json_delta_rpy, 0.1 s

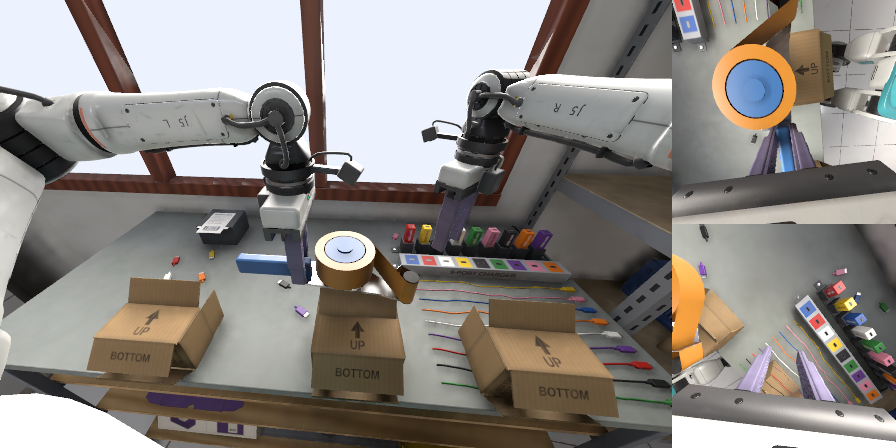R 579 -23 196, 0 0 -100, 88 -47 0, 46. L 385 212 186, -1 1 -100, -94 -34 0, 22. Base. Head 24 34. Camera 151 36 484, 75 34 -57, 41 -91 0

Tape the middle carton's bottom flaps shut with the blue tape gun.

{"left": {"grip": 0.00}}
